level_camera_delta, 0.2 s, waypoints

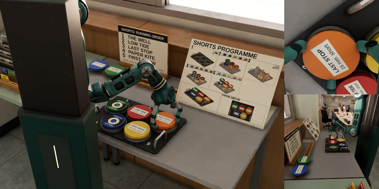R 66 908 1261, -1 100 0, -99 -1 12, 99, tips 0 -59 152, 50 29 152, -49 28 152. Base. Camera 954, -1 53 85, 100 2 0

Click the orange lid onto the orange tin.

R500518500501501499486t500534494i459470487m540473488 B500500500
